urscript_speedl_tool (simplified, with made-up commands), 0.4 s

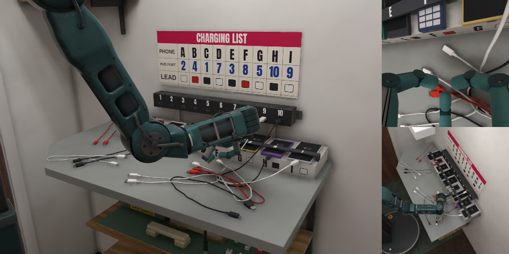R 59 438 990, -19 86 47, 34 50 -80, 21, tips 0 -21 136, 15 9 136, -15 9 136. Base. Camera 491, -1 33 95, 100 3 0

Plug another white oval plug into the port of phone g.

speedl(in_tool([0.033, -0.069, 0.087, 0.00, 0.00, 0.01]), a=5)
rq_move(218)
set_thumb([0.000, 0.002, 0.002])
set_index([0.003, 0.003, 0.003])
set_middle([-0.006, 0.002, 0.003])
set_base([0.000, 0.000, 0.000])
